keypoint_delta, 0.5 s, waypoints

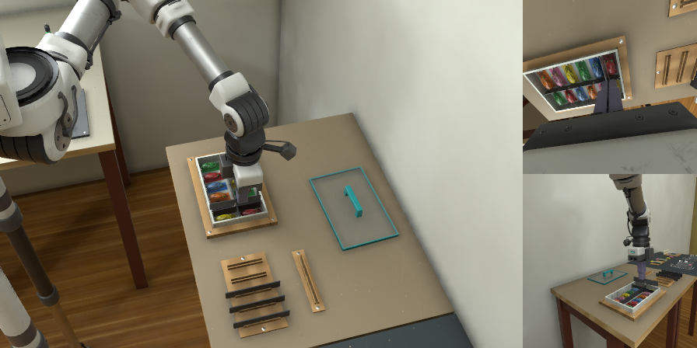R -35 1005 806, -5 100 -2, 26 0 -97, 1. Base. Camera 1071, 0 76 65, 100 0 0

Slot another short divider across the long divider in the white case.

R494505538500501497497501506 B500500500
